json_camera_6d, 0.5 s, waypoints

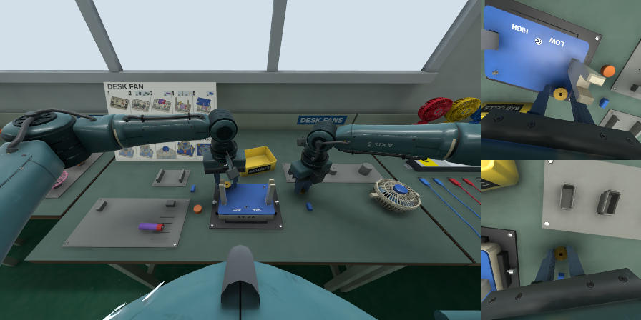R 205 96 536, 1 75 66, 94 -24 25, 23. L -43 75 504, 0 74 67, -100 5 -6, 39. Base. Head 0 42. Camera 447, 0 -74 -67
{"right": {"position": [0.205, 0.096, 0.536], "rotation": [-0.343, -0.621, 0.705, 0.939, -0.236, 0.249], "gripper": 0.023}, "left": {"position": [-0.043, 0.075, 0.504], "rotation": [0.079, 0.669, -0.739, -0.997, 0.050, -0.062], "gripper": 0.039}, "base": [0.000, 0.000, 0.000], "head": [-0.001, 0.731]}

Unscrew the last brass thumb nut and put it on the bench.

{"right": {"position": [0.205, 0.097, 0.536], "rotation": [-0.343, -0.620, 0.706, 0.939, -0.235, 0.250], "gripper": 0.015}, "left": {"position": [-0.043, 0.075, 0.504], "rotation": [0.087, 0.668, -0.739, -0.996, 0.055, -0.068], "gripper": 0.013}, "base": [0.000, 0.000, 0.000], "head": [-0.001, 0.730]}
